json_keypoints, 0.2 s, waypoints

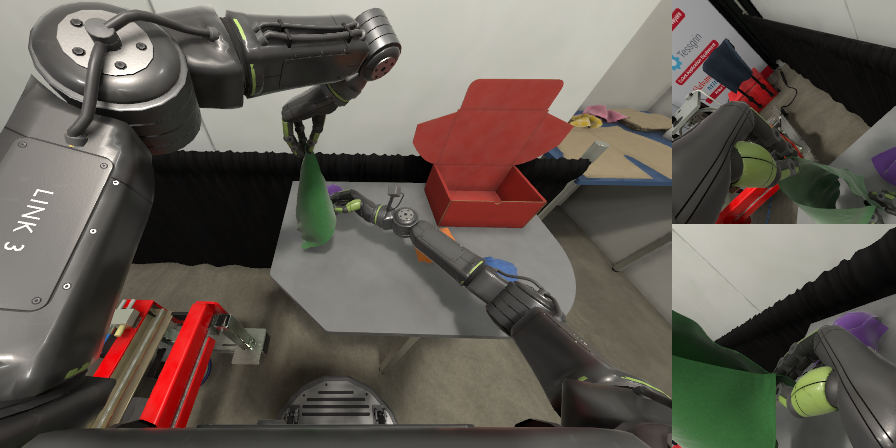R 582 21 903, -12 98 -16, 99 12 0, 0, tips 16 43 122, 21 57 124, 4 59 125, -13 55 122, -27 56 109. L 555 65 1108, 4 12 -99, -25 -96 -12, 0, tips 17 -38 126, 21 -53 126, 4 -50 126, -12 -47 121, -28 -49 109. Base. Head 0 48. Camera 103 -2 1359, 67 0 -74, 0 -100 0
{"right": {"points": [596.4, -96.9, 922.4, 572.2, 19.4, 902.7, 592.1, 21.8, 902.7], "thumb": [15.7, 42.7, 122.4], "index": [21.4, 57.0, 124.3], "middle": [4.0, 58.7, 124.5], "ring": [-12.8, 54.8, 122.1], "little": [-27.5, 56.2, 109.4]}, "left": {"points": [550.1, 51.0, 1227.0, 552.6, 55.2, 1106.7, 557.5, 74.4, 1109.2], "thumb": [16.9, -38.3, 126.0], "index": [21.4, -52.5, 126.2], "middle": [4.2, -50.1, 126.3], "ring": [-12.3, -46.8, 121.4], "little": [-27.9, -48.7, 109.1]}, "base": [0.0, 0.0, 0.000], "head": [-0.001, 0.837]}

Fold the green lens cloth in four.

{"right": {"points": [605.0, -105.5, 940.0, 570.1, 6.1, 911.2, 589.6, 10.4, 911.1], "thumb": [16.5, 52.3, 118.5], "index": [20.8, 52.0, 122.4], "middle": [4.1, 56.1, 123.5], "ring": [-12.8, 55.6, 122.1], "little": [-27.4, 56.5, 109.4]}, "left": {"points": [545.8, 55.0, 1228.1, 550.5, 55.8, 1107.8, 557.4, 74.5, 1109.9], "thumb": [17.0, -60.0, 118.1], "index": [20.0, -40.2, 122.2], "middle": [4.6, -44.6, 123.4], "ring": [-12.0, -47.6, 121.1], "little": [-27.8, -48.5, 109.1]}, "base": [0.0, -0.1, 0.000]}
